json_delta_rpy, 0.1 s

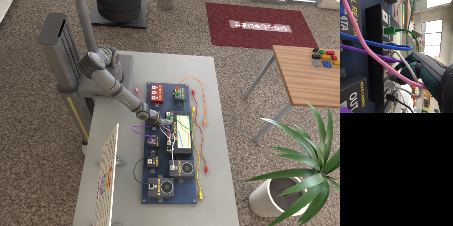R 396 -322 87, 27 -51 -82, 89 46 1, 1, tips 11 30 104, 13 50 105, 5 37 54. Base. Camera 275 -852 1184, 10 51 -85, 99 -1 11

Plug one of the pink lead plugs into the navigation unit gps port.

{"arm": {"position": {"x": -1.5, "y": -0.4, "z": -2.5}, "grip": 0.00, "middle": {"middle_x": 0.0, "middle_y": 1.0, "middle_z": -1.6}}}
